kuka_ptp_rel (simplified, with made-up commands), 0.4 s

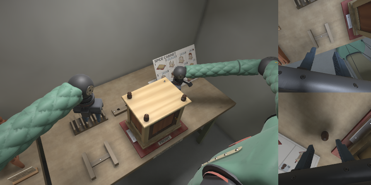R joints 60 57 -82 111 68 -80 5, 674 -296 92, 0 0 -100, -77 64 0, 56. L joints 111 68 -112 130 94 -84 -154, 579 318 374, 0 0 -100, -56 -83 0, 44. Torso joints 736. Base. Camera 128 362 998, 57 -36 -74, -53 -85 1

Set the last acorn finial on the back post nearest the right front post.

R: PTP_REL {A1 -3.58, A2 -1.60, A3 -1.07, A4 -3.37, A5 -3.53, A6 3.87, A7 -1.03}
